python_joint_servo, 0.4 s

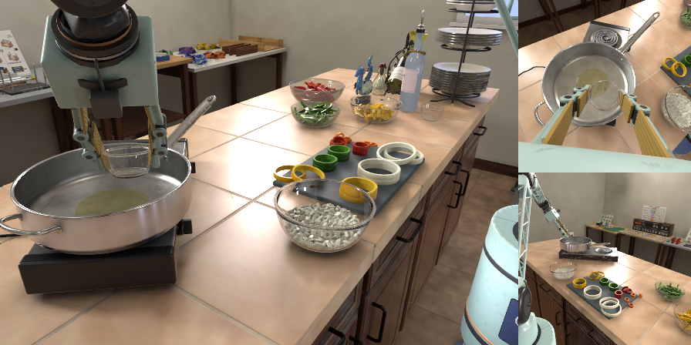R joints 34 37 76 -36 75 -70, 636 -638 235, -36 -43 -83, -75 66 -2, 71. Torso joints 54. Base. Camera 1004 -106 493, -73 -53 -43, -59 81 0
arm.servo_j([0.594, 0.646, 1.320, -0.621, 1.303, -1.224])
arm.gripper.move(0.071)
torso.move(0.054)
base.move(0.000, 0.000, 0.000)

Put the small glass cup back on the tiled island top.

arm.servo_j([0.470, 0.522, 1.634, -0.793, 1.234, -1.049])
arm.gripper.move(0.056)
